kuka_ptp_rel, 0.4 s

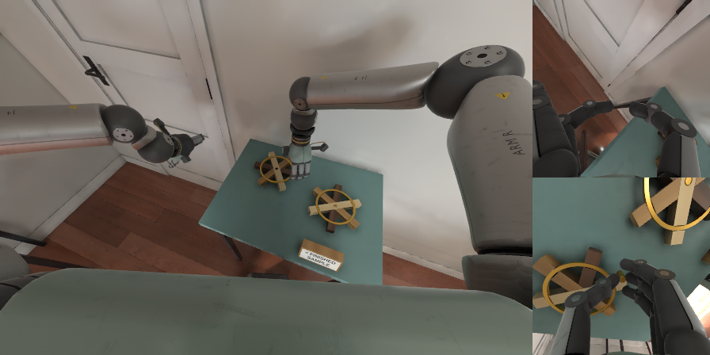R joints 102 14 -117 84 -72 22 -33, 530 -91 84, -16 -4 -99, -96 -21 17, 7, tips 0 -12 144, 23 8 145, 0 14 147, -23 7 145. L joints 111 62 -124 128 -53 -43 -90, 578 303 162, 70 9 -71, 44 -84 33, 20, tips 0 20 129, 23 -103 129, 0 -18 131, -23 -100 131. Torso joints 760. Base. Camera 127 5 635, 57 3 -82, 5 -100 0

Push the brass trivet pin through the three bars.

R: PTP_REL {A1 -3.44, A2 -17.47, A3 -5.24, A4 -28.37, A5 -1.42, A6 10.41, A7 -9.83}
R: GRIP(0.0)
R: SET_middle({middle_x 0.0, middle_y -1.0, middle_z 0.1})
L: PTP_REL {A1 0.04, A2 -0.12, A3 0.03, A4 0.10, A5 -0.20, A6 -0.06, A7 0.26}
L: GRIP(19.9)
